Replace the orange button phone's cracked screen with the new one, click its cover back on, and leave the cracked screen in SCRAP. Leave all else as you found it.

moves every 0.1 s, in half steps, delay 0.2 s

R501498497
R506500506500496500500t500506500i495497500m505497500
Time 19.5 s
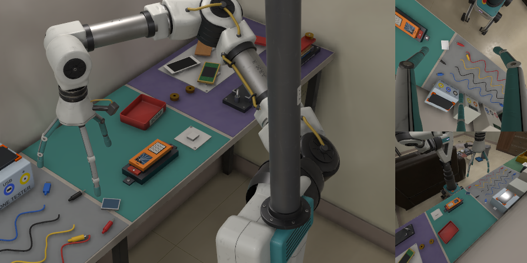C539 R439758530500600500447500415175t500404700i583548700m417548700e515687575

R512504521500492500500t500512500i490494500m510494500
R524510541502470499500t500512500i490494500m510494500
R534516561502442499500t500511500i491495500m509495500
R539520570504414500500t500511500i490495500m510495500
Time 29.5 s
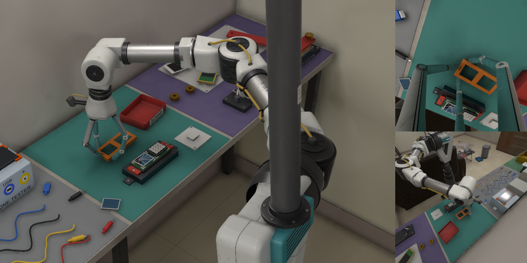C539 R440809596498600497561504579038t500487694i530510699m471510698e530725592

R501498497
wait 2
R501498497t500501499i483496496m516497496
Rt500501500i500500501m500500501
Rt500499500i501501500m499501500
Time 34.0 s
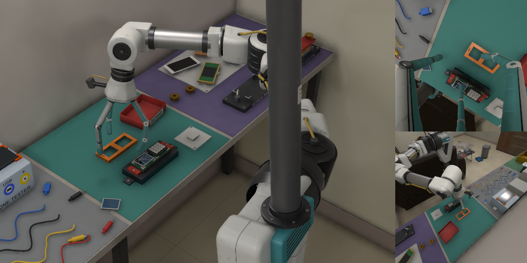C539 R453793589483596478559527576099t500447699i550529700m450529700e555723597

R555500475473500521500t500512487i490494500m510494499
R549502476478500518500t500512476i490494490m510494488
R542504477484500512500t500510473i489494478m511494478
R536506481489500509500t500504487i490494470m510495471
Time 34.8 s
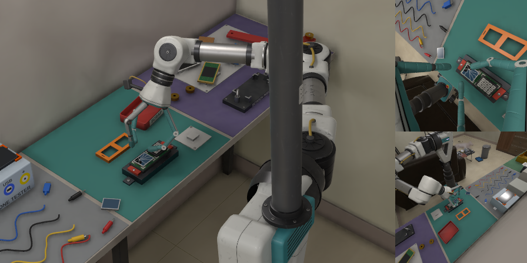C539 R466794582468586460552551568050t500470669i528516673m473516672e577730596

R502504496t500502499i498499499m502498499
Rt500498500i501500495m500500495
Rt500499500
Rm499501498
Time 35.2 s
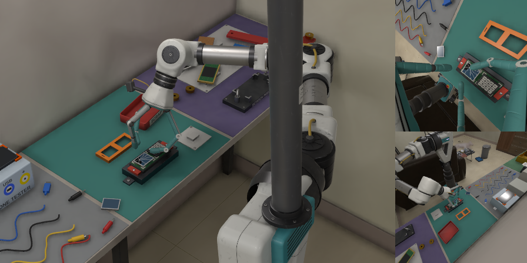C539 R466795581468586460552551568045t500471667i525515670m475514670e577730596

hold
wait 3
R501514497
R501532497
R502546499
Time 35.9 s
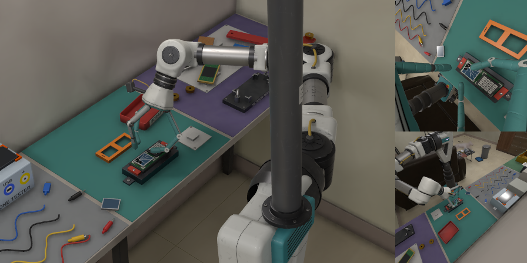C539 R466796581469586460552551568048t500470667i526515667m474515667e577730596

R500548500
R499540498500500500500
R501530497
R501518497
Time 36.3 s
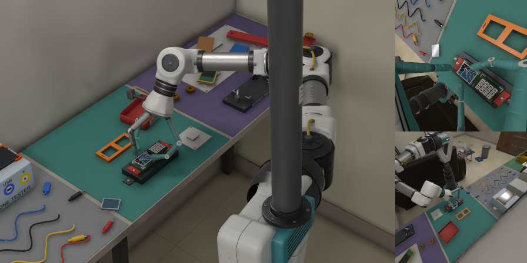C539 R466803582469586459552551568048t500470667i526515667m474515667e577732596

hold
hold
hold
hold
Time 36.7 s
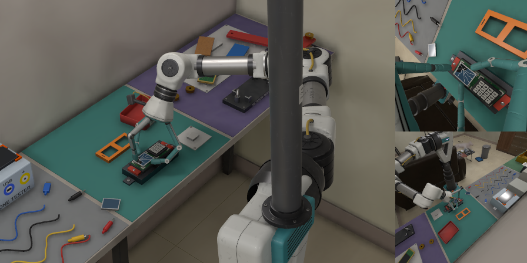C539 R466806582469586459552551568048t500470667i526515667m474515667e577733596

Rt500505500i496498500m504498500
R502498499
Rt500505500i496498500m504497500
Rt500505500i500501500m500500499
R502498499t500501499i497499499m503499499
Rt500502498i495498497m506498497
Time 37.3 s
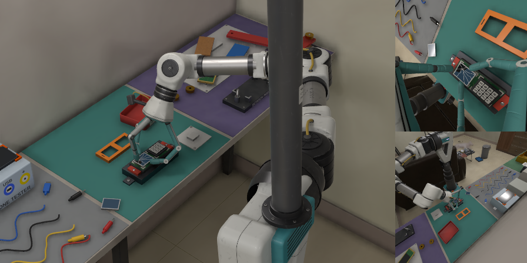C539 R466806582469586459552551568040t500476667i524513668m476513668e577733596

Ri495497498
R501498497
hold
hold
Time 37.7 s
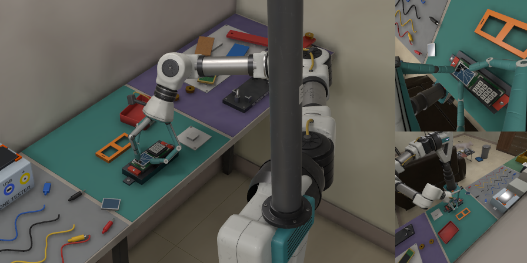C539 R467806582469586459552551568037t500478665i524512667m476512667e577733596

R501488497
R500480500
R499466522499504498500
R493462548501510495500
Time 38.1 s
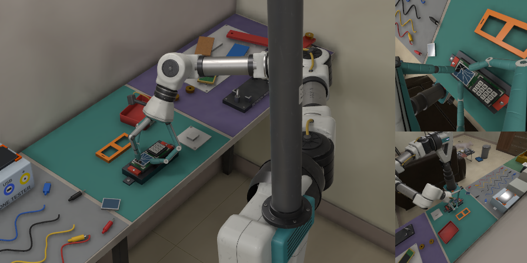C539 R467805582469586459552551568037t500478665i524511667m477512667e577733596

R490468585505526488500e477482504
R485480613507546477500
R483490633508566465500
R481494641507580457500
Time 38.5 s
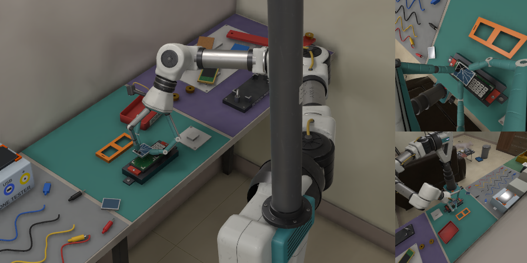C539 R465801591469587463560549564037t500478665i524511667m477512667e574731597

R478496645503586454500
R478498648499586454500
R480500644496574461500
R481502634495560468500
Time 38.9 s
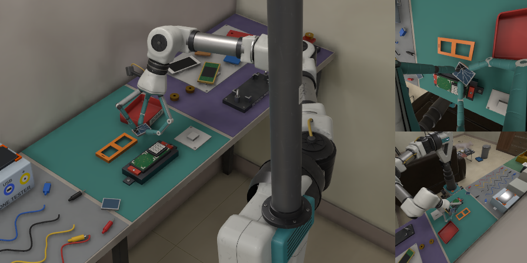C539 R463801615477594476589530533037t500478665i524511667m477512667e560728597

R486508606497540479500
R491510575500524488500
R497510541501510495500
hold
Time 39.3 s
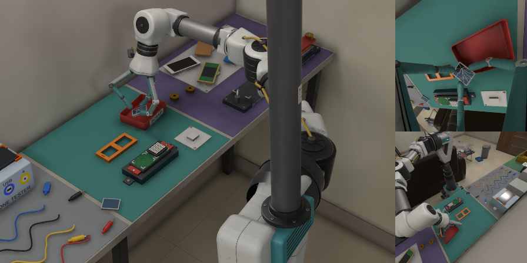C539 R460802636486597478599515502037t500478665i524511667m477512667e540728595

hold
hold
hold
hold
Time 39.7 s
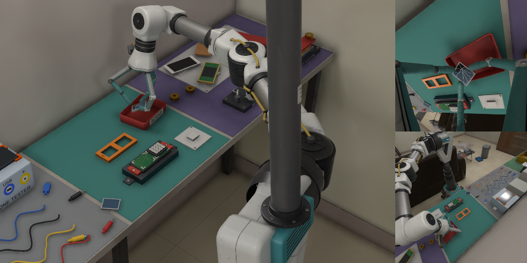C539 R460804640487597479599513499037t500478665i524511667m477512667e536729594

hold
R502496496
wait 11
R505510497
R509522495
R510532497
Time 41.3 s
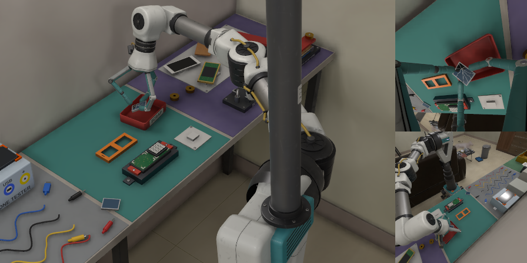C539 R460804640487597479599513499037t500478665i524511667m477512667e537729594

R507534496
R504530495
R501524495
R501514495
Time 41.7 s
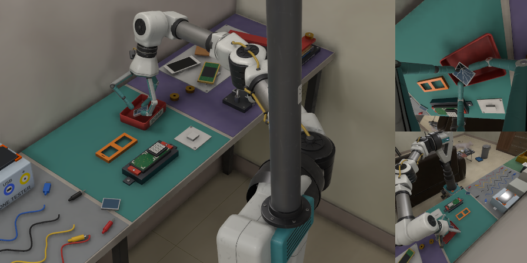C539 R461810640487597479599513499037t500478665i524511667m477512667e537732594

hold
hold
hold
hold
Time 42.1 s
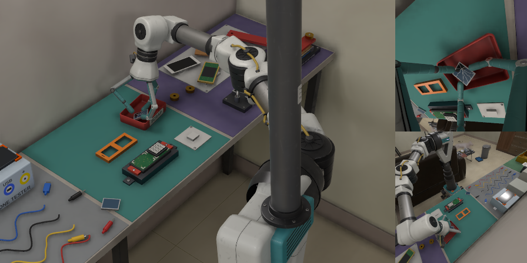C539 R461812640487597479599513499037t500478665i524511667m477512667e537733594

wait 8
Ri495500498m505499498
Rt500497501i497501499m502500499
Rt500493502i500503500m499502500
Rt500492502i502503501m497503501
Ri503503501
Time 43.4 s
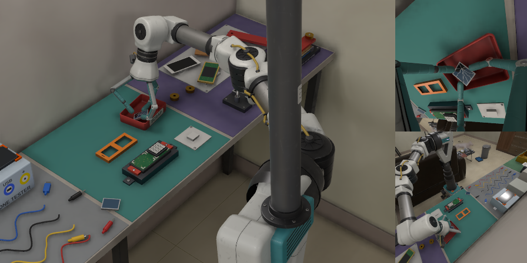C539 R461812640487597479599513499042t500473667i524513667m476513667e537733594

Ri502501500
hold
hold
R502492496
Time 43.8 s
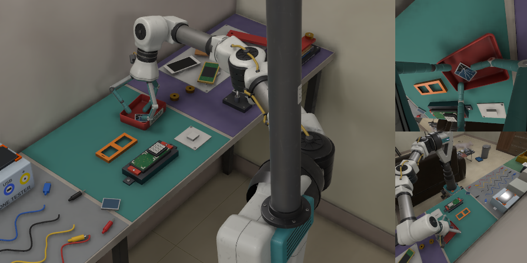C539 R461812640487597479599513499047t500470667i526515667m474515668e537733594

R502480496
R501464486
R497448460
R490446427503500501500e546466510
R486458392504502500500
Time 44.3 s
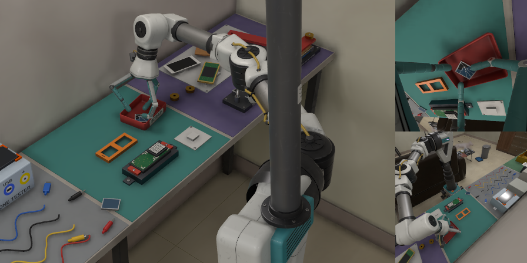C539 R460807637487597479599514499047t500470667i526515667m474515668e539731595

R482474367506502499500
R477488351508504498500
R476494345508504498500
R475496343510504497500
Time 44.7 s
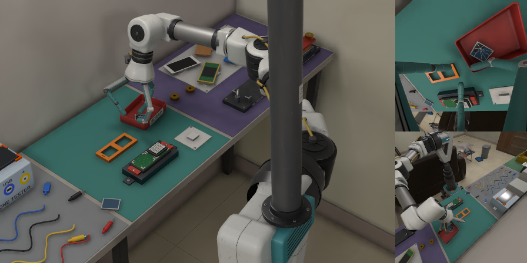C539 R457803618487598484599513498047t500470667i526515667m474515668e549725597

R477496342512504497500
R477496342512504497500e487482498
R477496342512504497500e472478496
R476496345511506496500
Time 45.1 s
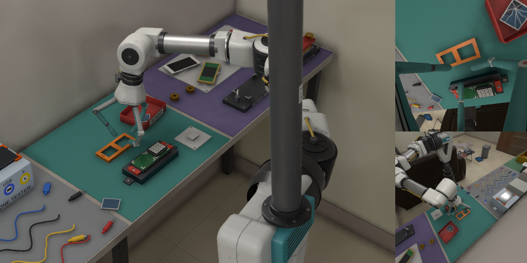C539 R453803594488599491599511497047t500470667i526515667m474515668e551723597

R476498345511506496500
R476498345511504496500
R475502347510504497500
R478512355
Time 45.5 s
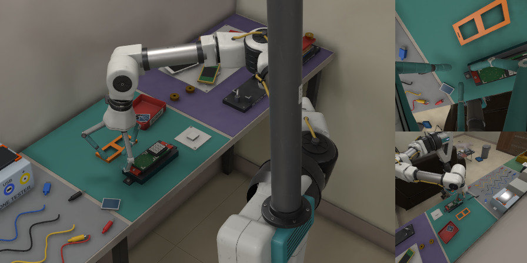C539 R449803570490600498599509495047t500470667i526515667m474515668e543719595

R481524377504502500500e431498480
R489534414
R494534450
R499526475
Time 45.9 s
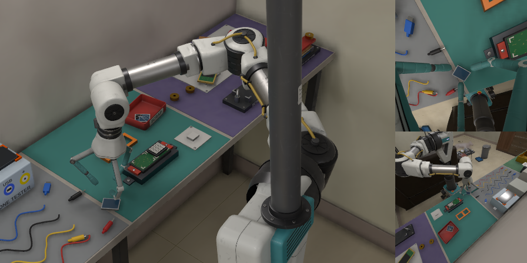C539 R447806553491600501599509494047t500470667i526515667m474515668e531718592

hold
hold
hold
R501500497
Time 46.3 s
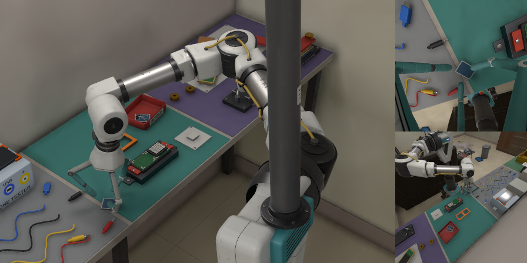C539 R446810550491600501599509494047t500470667i526515667m474515668e529720592

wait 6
R499498498
hold
hold
hold
R500510500
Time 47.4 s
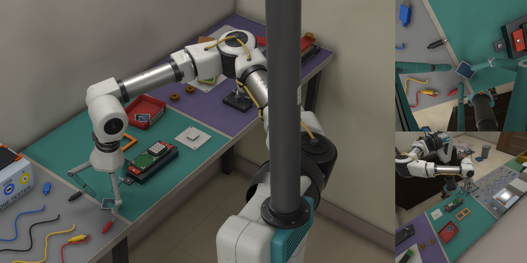C539 R446810550491600500599509494047t500470667i526515667m474515668e529720592

R499520503
R499526503501500497500
R501526502
R502522499
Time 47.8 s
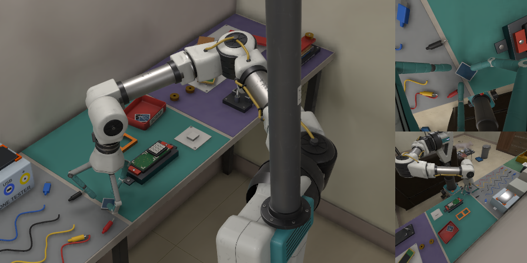C539 R446813551491600501599509494047t500470667i526515667m474515668e529721592

R502518499500500500500
hold
hold
R501500497
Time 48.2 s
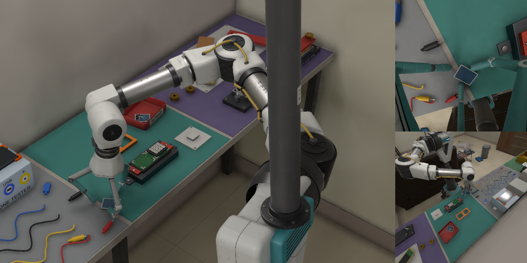C539 R446816551492600500599508494047t500470667i526515667m474515668e528723591

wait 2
Rt500505500i496498500m504498500
R503498498
Rt500505500i496498500m505498500
R503498498t500501500i499500500m501500500
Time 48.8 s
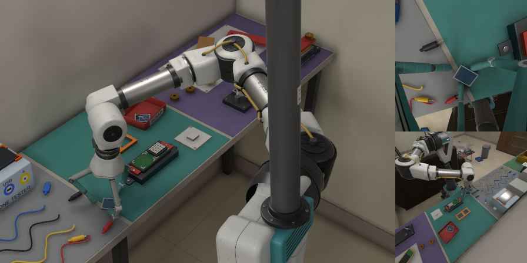C539 R446817551492600500599508494043t500473667i524514667m475514668e528723591

Rt500502499i497499499m504499498
Rt500503498i495498498m506498497
hold
hold
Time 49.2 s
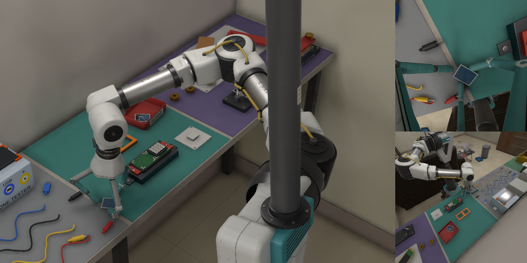C539 R447817551492600500599508494038t500477666i524513667m476513668e529723592

R501492497i494498498
R501484497
R502464499
R506444503500498500500
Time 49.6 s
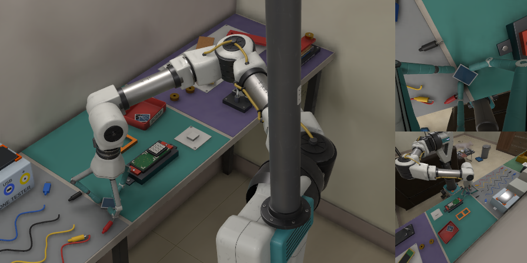C539 R447816551492600500599508494037t500478665i524512667m476512667e529723592

R519426524499486503500
R535418547500468507500
R550434573499440510500e611490527
R561456587497416515500e632508527
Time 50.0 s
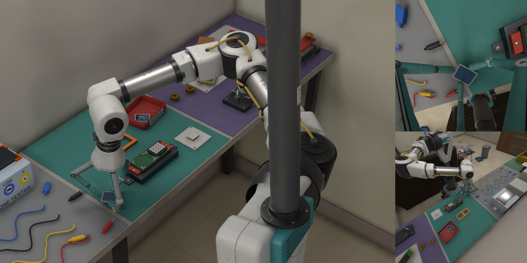C539 R448808553491600500600509498037t500478665i524511667m476512667e535719593

R563478595494398517500e633522522
R565490599492392518500e626530514
R563498600491398517500
R560504595492412514500
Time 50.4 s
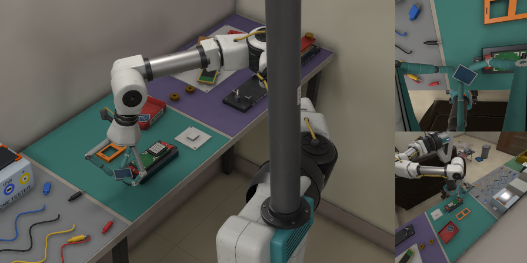C539 R456801566485599492590517540037t500478665i524511667m476512667e555721597

R548514574493440509500
R531520549496464505500
R516518523
hold
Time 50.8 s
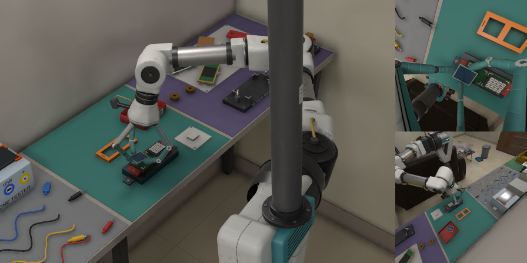C539 R465802580484597480563525574037t500478665i524511667m476512667e566725597

hold
hold
hold
hold
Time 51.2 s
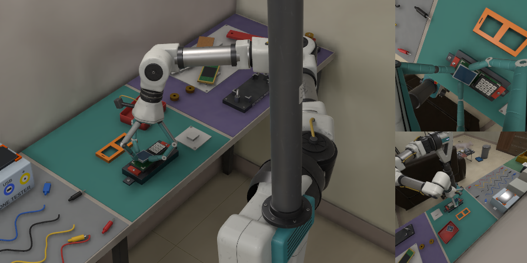C539 R467805582484597479559526576037t500478665i524511667m476512667e567726597

R501500497
R501506497503502501500
R501514497504504502500
R502516496
R502516496
hold
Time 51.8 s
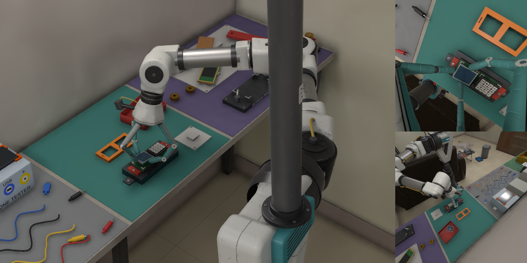C539 R467807582483597481560525576037t500478665i524511667m476512667e567726597

hold
hold
hold
Rt500499500i495500498m505499498
R498500497t500496501i498502499m501501499
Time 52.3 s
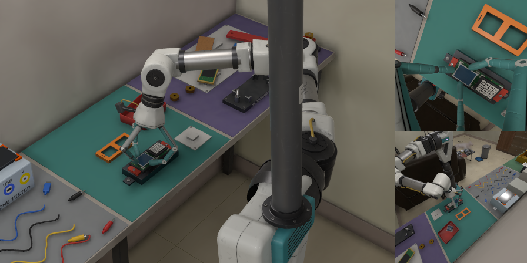C539 R467808582483597481560525576037t500478665i524511667m476512667e567727597

Rt500493502i501504500m498503500
Rt500493502i502504501m498503501
R501498497i503503501m498503501
Rm498503501
Ri502502501
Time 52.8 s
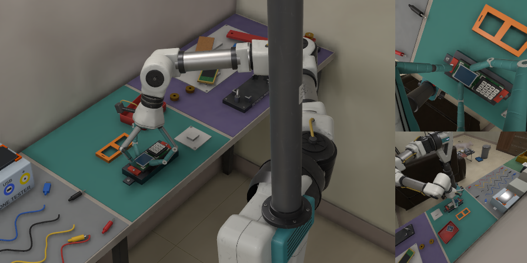C539 R466808582483597481560525576047t500470668i526515667m474515667e567727597

R501498497m498502502
R500494496
R500488496
R500474496
R501456497i500499500
R501438497i499499500m500499500
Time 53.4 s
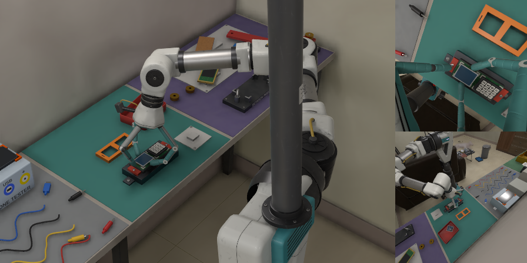C539 R466807582483597481560525576049t500470668i527516668m473516668e567726597

R501426497m501499499
R500428496
R501438497
R501456497
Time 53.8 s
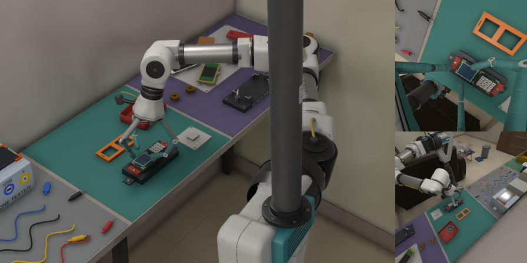C539 R466797582483597481560526576048t500470668i526515668m474515668e568724597

hold
hold
hold
hold
